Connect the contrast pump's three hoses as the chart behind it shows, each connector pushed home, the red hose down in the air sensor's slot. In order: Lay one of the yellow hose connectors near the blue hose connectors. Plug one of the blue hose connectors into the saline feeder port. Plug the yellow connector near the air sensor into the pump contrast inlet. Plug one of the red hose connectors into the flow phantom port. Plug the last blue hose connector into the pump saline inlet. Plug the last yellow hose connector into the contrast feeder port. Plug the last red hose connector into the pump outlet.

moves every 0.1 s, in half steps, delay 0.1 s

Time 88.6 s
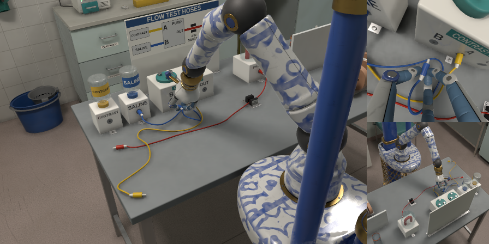C535 R488668518482587546593500537005t500477645i507501648m498502646e527559436

R500500500
R498500502
R494500510504496502500
R490500518506492502500
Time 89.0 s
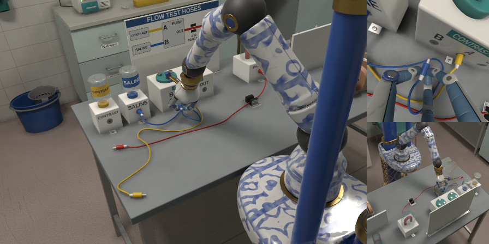C535 R487668519481586547593500538006t500477645i507501648m498502646e527559436

R487500526508490504500
R485502530508488504500
R487500530506490504500
R487500524504494502500
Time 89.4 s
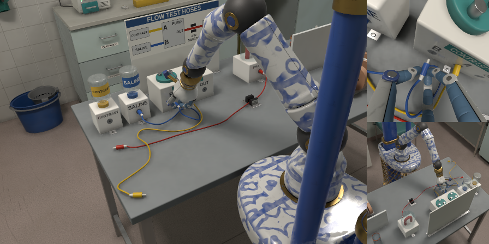C535 R484668525476583549590500544006t500477645i507501648m497502646e529560442

R490500518
R492500516
R494498514
R494498512t500523488i466483469m529483473
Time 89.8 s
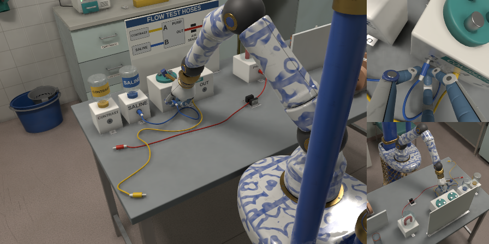C535 R482668528475583550589500545006t500477645i507501648m497501646e528562444

R492500514t500526486i463481465m532482469
R494502516t500529484i460480460m534480464
R494500516t500530482i460479457m536480461
R492502518
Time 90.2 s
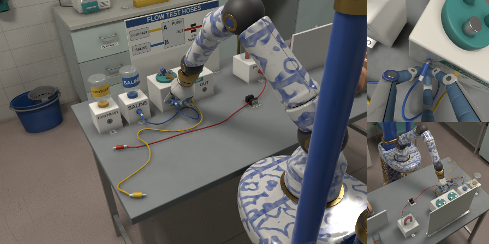C535 R482668529475583549589500546005t500477645i506501648m497501646e528563445

R491502520
R491502520
R494500514
hold
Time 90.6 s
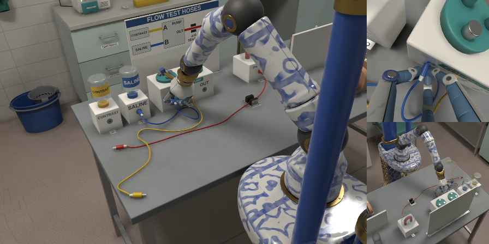C535 R481668530475583549589500546005t500478645i506501648m497502646e528563446

R496498510i460479458
R498500506
R500500502
R502500496
R502500496
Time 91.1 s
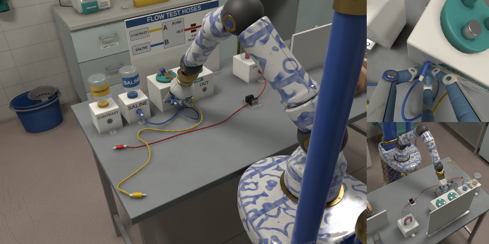C535 R481668530475583550589500546005t500478645i506501648m497502646e528563445

hold
hold
Rt500495499i489496492m505497496
Rt500483499i500503499m496502501
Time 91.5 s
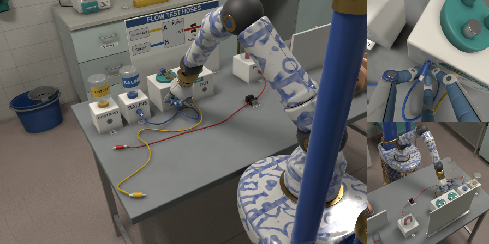C535 R482668530475583550589500545006t500476645i507501648m497501646e528563445

Rt500484498i500503499
Rt500485499
Rt500499502i499501499m499501500
Rt500505503
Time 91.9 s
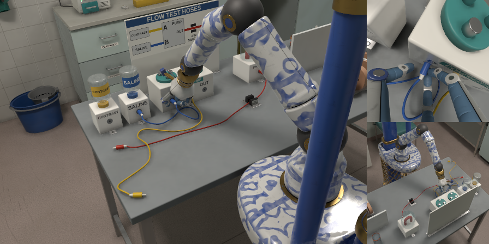C535 R482668529475583550589500545022t500459644i508504647m493504647e528563444

hold
Rt500504501
hold
hold
hold
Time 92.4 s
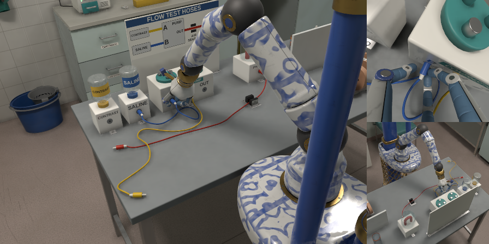C535 R482668529475583550589500545018t500466646i507504647m493504647e528563444

R504484490
R509470480498496500500
R511460468498486498500
R507460460496476498500
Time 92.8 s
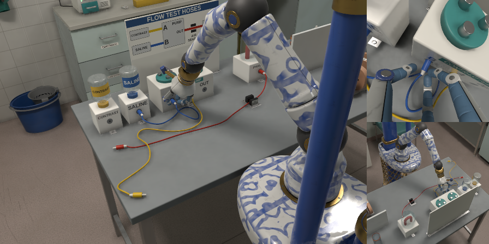C535 R483663525473583548587500549018t500466646i507504647m493504647e532559442

R493472452492458496500
R483486450490442494500
R477494447494430496500
R474496441498424500500
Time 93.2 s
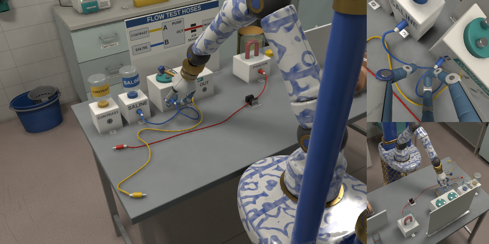C535 R480660514461586532563499578018t500466646i507504647m493504647e546554446

R474496439500420504500
R472498439500420506500
R470496439500418506500e554530562
R468498437498418502500e534536559
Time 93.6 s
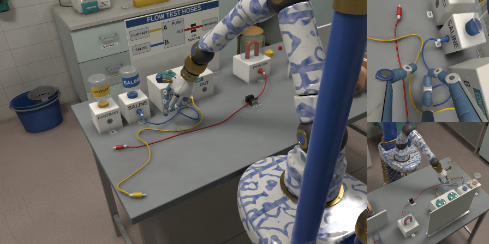C535 R474659501449586507511499599018t500466646i507504647m493504647e558557457

R468498437498420500500
R468500437498420498500
R468500435498420498500
R466500435500422498500
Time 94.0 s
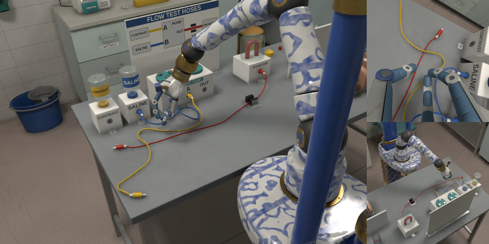C535 R467659487455586478455499589018t500466646i507504647m493504647e558565466

R466498433500422498500
R466498431500422498500
R466500429500420498500
R468500429502422500500
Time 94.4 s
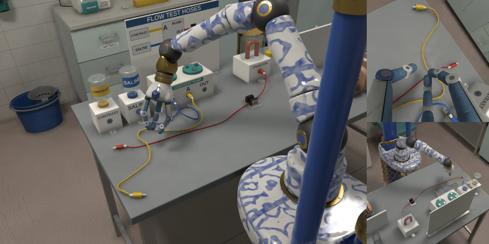C535 R461659472475587458414500551018t500466646i507504647m493504647e547574471

R468500427502422500500
R468500427502422500500
R468500427504422500500
R470500425504422500500
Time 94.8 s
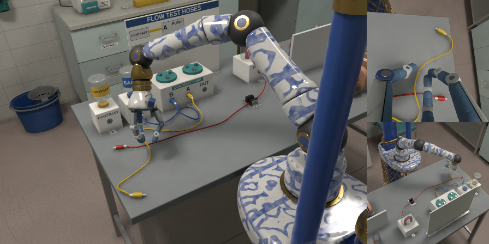C535 R455659456501588453400499496018t500466646i507504647m493504647e530582469

R470500423504422500500
R470500425502424500500
R474498425502424500500
R474500423502422502500e428536436
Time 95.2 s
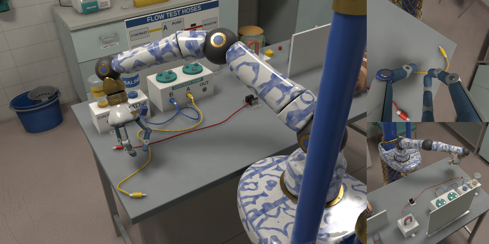C535 R449659441526589463418500443018t500466646i507504647m493504647e513590458

R474502421502422502500e434534430
R476504425502424502500e440530424
R480512429502428502500e452526427
R484522436502434502500
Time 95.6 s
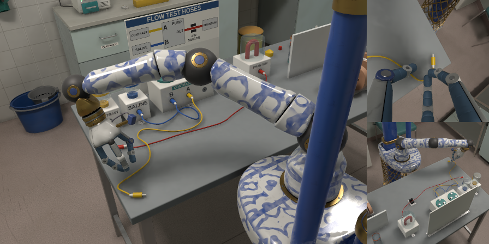C535 R444660426540590483461500408018t500466646i507504647m493504647e500597443

R485524446502444502500
R487520458500456504500
R493514472500468502500
R496510482500480502500
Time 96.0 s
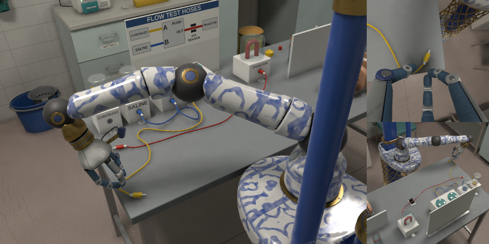C535 R442665417542591497494500400018t500466646i507504647m493504647e495600433

R498504490
R500500496500498500500
hold
hold
